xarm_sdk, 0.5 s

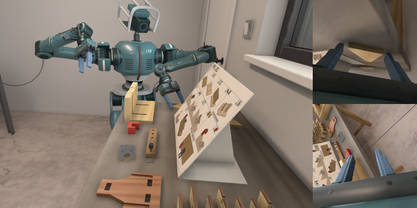R 428 -301 1048, 70 0 -71, -55 -64 -54, 45. L 458 142 859, 59 32 -74, -47 88 1, 89. Base. Camera 1361 -238 1240, -89 26 -37, 27 96 5
right.set_servo_cartesian([428.1, -301.2, 1048.5, -143.1, -26.9, -59.3])
right.set_gripper_position(347)
left.set_servo_cartesian([458.4, 141.5, 858.6, 179.6, 42.5, -152.3])
left.set_gripper_position(687)
base.move(0.0, 0.0, 0.0)

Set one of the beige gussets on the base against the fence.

right.set_servo_cartesian([428.0, -301.3, 1048.4, -143.1, -26.9, -59.3])
left.set_gripper_position(283)
base.move(0.1, 0.1, 0.0)
